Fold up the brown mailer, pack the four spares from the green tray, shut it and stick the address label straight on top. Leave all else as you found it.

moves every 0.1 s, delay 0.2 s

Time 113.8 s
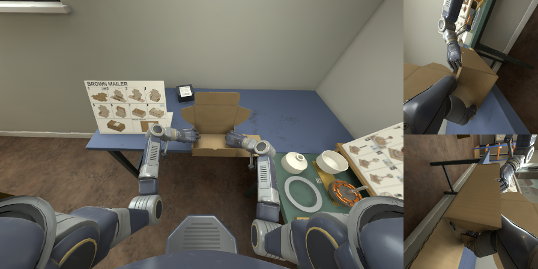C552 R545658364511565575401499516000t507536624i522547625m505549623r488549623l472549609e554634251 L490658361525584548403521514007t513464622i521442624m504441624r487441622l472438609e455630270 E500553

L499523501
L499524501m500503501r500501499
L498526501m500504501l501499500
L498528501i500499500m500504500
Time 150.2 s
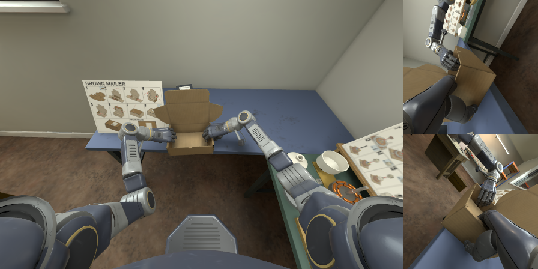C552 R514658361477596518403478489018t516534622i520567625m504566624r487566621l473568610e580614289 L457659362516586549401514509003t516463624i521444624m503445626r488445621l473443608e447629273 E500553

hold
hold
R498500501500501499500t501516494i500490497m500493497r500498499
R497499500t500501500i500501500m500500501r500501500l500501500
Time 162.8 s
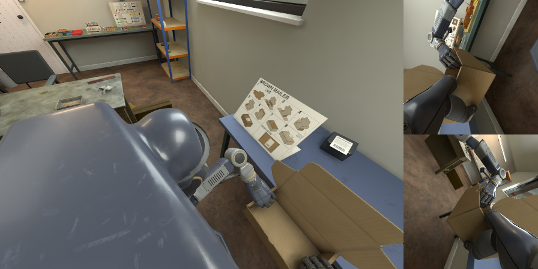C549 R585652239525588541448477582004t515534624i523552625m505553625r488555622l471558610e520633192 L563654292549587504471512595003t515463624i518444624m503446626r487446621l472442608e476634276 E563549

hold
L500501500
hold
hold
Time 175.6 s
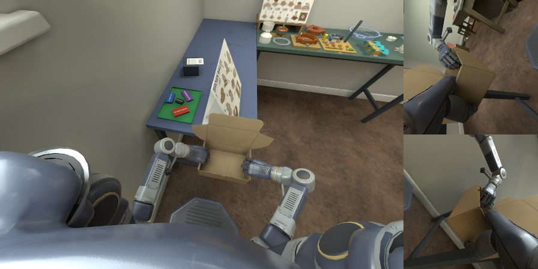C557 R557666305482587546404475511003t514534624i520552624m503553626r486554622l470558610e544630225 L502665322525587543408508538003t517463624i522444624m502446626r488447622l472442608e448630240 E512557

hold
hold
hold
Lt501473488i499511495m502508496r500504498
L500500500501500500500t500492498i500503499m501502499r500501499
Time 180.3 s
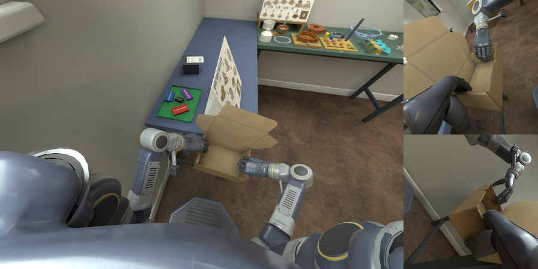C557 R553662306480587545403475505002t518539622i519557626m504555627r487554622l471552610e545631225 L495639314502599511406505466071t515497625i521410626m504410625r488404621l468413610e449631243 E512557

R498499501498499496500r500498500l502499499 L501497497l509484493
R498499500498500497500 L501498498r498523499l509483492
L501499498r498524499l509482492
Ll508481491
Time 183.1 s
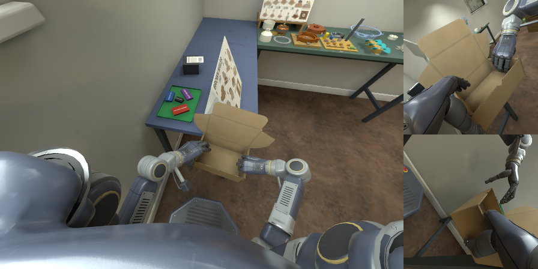C557 R552662306488591540401485504001t518540622i521558626m502555626r487551622l471550609e547632225 L499640308524596515432527432096t515512623i521394624m504394625r488393622l472397603e441620216 E512557

Ri494486494m501491495r502493497
Ri496483493l501497499
Rt498530483i500476489m501491496l502499500
R500499499501500500500i498477490
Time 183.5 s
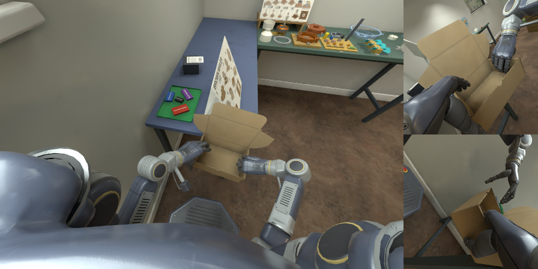C557 R552662306488591540401485504001t519540622i519559626m503555627r487552622l471551609e547632225 L499640308523596515432527432096t515512623i521394624m504394625r488393622l472397603e441620216 E512557

Ri497479491
hold
hold
hold
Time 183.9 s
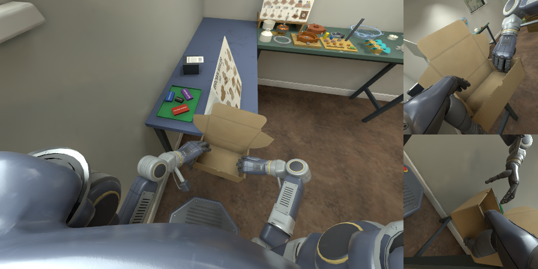C557 R552662306488591541401485503001t519540622i524559626m503555627r487552623l472551610e546631225 L499640308523596515432527432096t515512623i521394624m504394625r488393622l472397603e441620216 E512557

Ri496480492m502492496l500499499
hold
Rt498530483i497479491l499499499
Ri499477490m501491495
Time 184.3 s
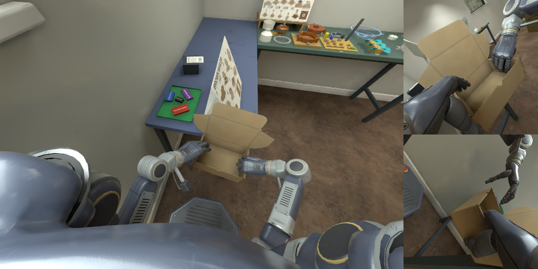C557 R552662306488591541401485503001t519540622i523559627m503555627r488552622l472551610e546631225 L499640308523596515432527432096t515512623i521394624m504394625r488393622l472397603e441620216 E512557

hold
R500499500500500500500
Ri501475488m501490495
Rl499500500
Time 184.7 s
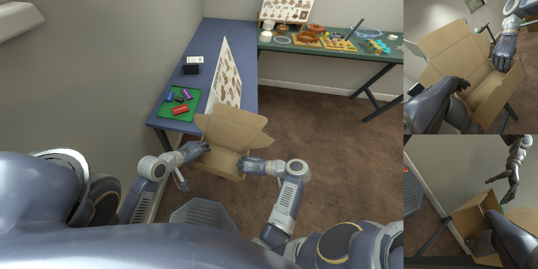C557 R552662306488591541401485503001t518540622i517558626m504555627r487552622l471550609e546631225 L499640308523596515432527432096t515512623i521394624m504394625r488393622l472397603e441620216 E512557

hold
Ri497480491
R500500499i497482492l501499500
Ri498480491
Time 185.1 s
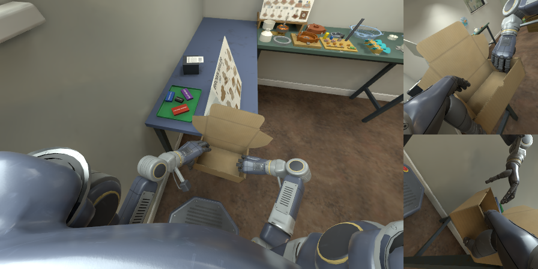C557 R552662306488591540401486503002t520539622i523558626m504555626r488552623l470551609e547632225 L499640308523596515432527432096t515512623i521394624m504394625r488393622l472397603e441620216 E512557

Ri499477490l503499500
Rt497531483i496481492l505499499
Ri495484494l505498499
hold
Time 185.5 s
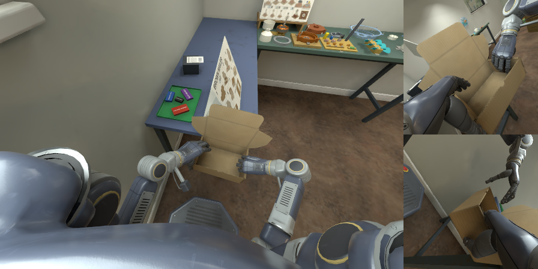C557 R552662306488591540401486503002t520539622i525557626m504555626r488552623l472551610e547631225 L499640308523596515432527432096t515512623i521394624m504394625r488393622l472397603e441620216 E512557

Ri497480491l500500499
hold
Rl498500500
hold
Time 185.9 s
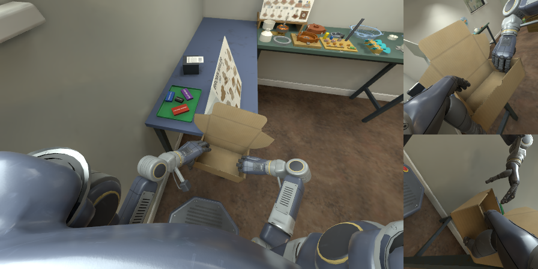C557 R552662306488591540401486503001t520540622i523558626m504555626r488551622l474551609e547631225 L499640308523596515432527432096t515512623i521394624m504394625r488393622l472397603e441620216 E512557

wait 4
Rm500491496r501493496l499499500
hold
hold
Rm501492496r501494497l498500500
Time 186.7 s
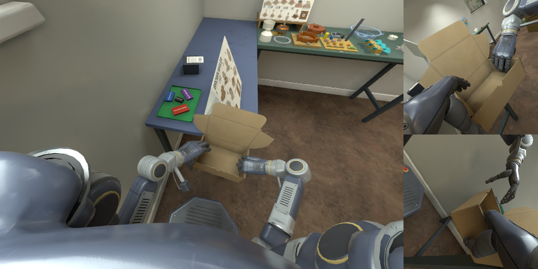C557 R552662306488591540401486503001t520540622i523558626m504555626r488551622l472551609e547631225 L499640308523596515432527432096t515512623i521394624m504394625r488393622l472397603e441620216 E512557

hold
hold
Rl502499500
hold
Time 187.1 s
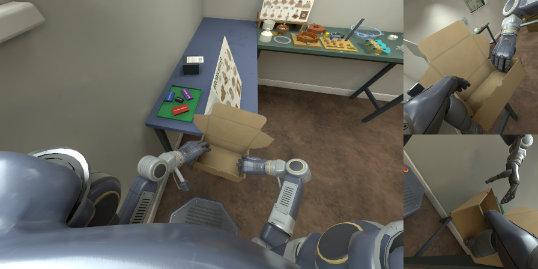C557 R552662306488591540401486503001t520540622i523558626m504555627r487551622l471550609e547631225 L499640308523596515432527432096t515512623i521394624m504394625r488393622l472397603e441620216 E512557

hold
Rt496531483l505499499
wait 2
Rl500500499
hold
Rt497531483l498501500
hold
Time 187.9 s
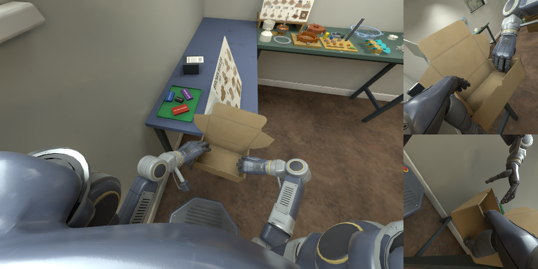C557 R552662306488591540401486503001t520540622i523558626m504555627r487551622l474551609e547631225 L499640308523596515432527432096t515512623i521394624m504394625r488393622l472397603e441620216 E512557

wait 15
Rt496531483l501499500
hold
L499498499
Rt495531483l505498499 L495492500
L489485502
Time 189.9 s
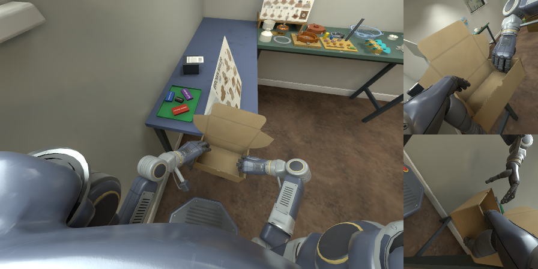C557 R552662306488591540401486503001t520540622i523558626m504555627r487551622l473551609e547631225 L499640308523596515432527432096t515512623i521394624m504394625r488393622l472397603e441620216 E512557

R500500499501499500500l503499499 L480481506499498503500
R501500499501498500500l500501500 L473482510496495505500t500491502i500508502m500504500r500504500l500504502
R502501499501496500500l499502500 L467489516494493508500t500490502i500509502m500511500r500511500
R502502499502495499500 L464496521492491510500t500487501i500512501m500512500r500512500l500507503
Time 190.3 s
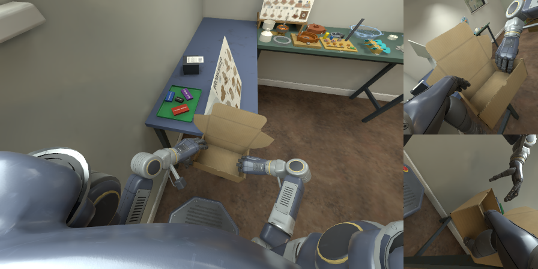C557 R552662306488591541401486503001t519540622i523558626m504555627r487551622l476551609e547631225 L495635310522596515433526431096t515512623i521394624m504394625r488393622l472397603e443622218 E512557

R502502498502495499500 L464500524491489511500t500495500i500509500m500511500r500511500l500505502
R503502498502496499500t496531483l498500500 L467499525492488510500t500497500i500502500m500505500r500505500
R503501498502496500500 L474497529494487507500i500499500m499500500r500503500
R502501498502497500500 L482496534497484504500t500492501i500502500m500501500
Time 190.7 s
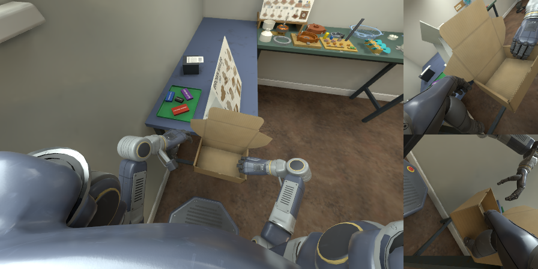C557 R553663305487590542401487496002t519540622i523558626m504555627r487552622l475553609e548632226 L479632318507600506440509420078t515500625i521408626m504406625r488406622l473408608e449630236 E512557

R501501498501498500500 L488495538499483502500t500498500i500501500m500502500
L490494539500482501500i500499500m501500500
L491494540500482500500t500491500i500504500m500503500
L491494540501482500500t500500499i500501500m500501500
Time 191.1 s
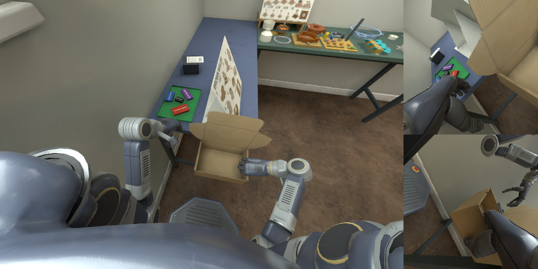C557 R554664305485589543401488491002t519540622i523558626m504555627r487552622l473553609e548632226 L470631332500600500460500408072t515496625i521409626m504408625r488409622l473410609e453633255 E512557

L493494539501482500500t500495500i500502500m500503500
L495495538501482500500t500505500m500499500
L500496537501482500500t500503500m500499500
L505497536501482500500m500499500
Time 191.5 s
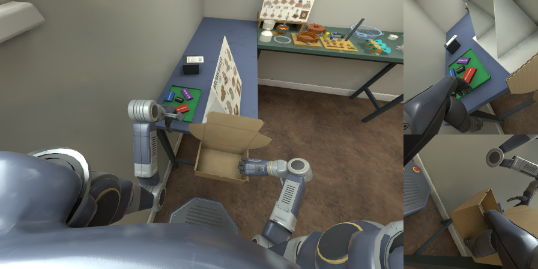C557 R554664305485589543401488491002t519540622i523558626m504555627r487552622l473553609e548632226 L466628350500600500486500401068t515493625i521410626m504410625r488409622l473410609e456631270 E512557

L508498535501482500500
L509498534501482500500
L508498534500482500500
L508498533500483500500
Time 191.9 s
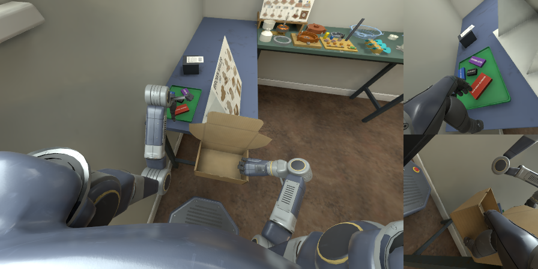C557 R554664305485589543401488491002t519540622i523558626m504555627r487552622l473553609e548632226 L468627366500600500514500401071t515496625i521410626m504409625r488409622l473410609e460627283 E512557

L506498527501486500500
L504498519501490501500
L502499510501495500500
hold
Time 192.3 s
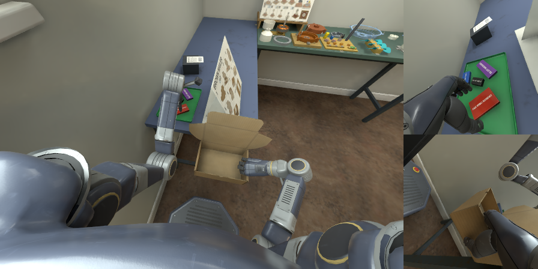C557 R554664305485589543401488491002t519540622i523558626m504555627r487552622l473553609e548632226 L471627380500600500538500407071t515496625i521410626m504409625r488409622l473410609e465621294 E512557

L500499499500500500500
hold
R500499500
L500501499t500498500i500501500m500502500r500502500l499499500
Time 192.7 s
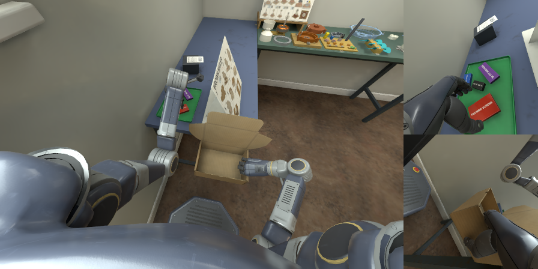C557 R554664305485589543401488491002t519540622i523558626m504555627r487552622l473553609e548632226 L472627383500600500542500409071t515496625i521410626m504409625r488409622l473410609e466619296 E512557

L500506498t500497500i500499500m500501500
L500512498t500493500i500501500m500502500r500502500
L500519498t500499500i500498500m500501500
L501522498t500496500i500501500m500502500r500502500l500502500
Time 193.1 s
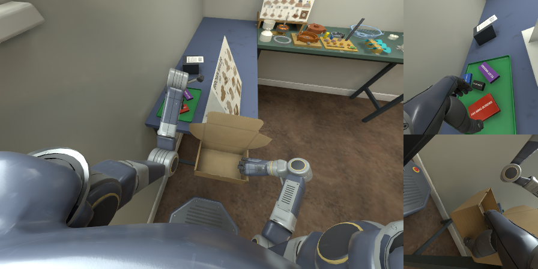C557 R554664305485589543401488491002t519540622i523558626m504555627r487552622l473553609e548632226 L472627383500600500542500409070t515496625i521410626m504410626r488410622l473410609e466619296 E512557

L501520498t500501500m500502500
L500517498r500502500l500501500
L500512499i500502500
L500508499
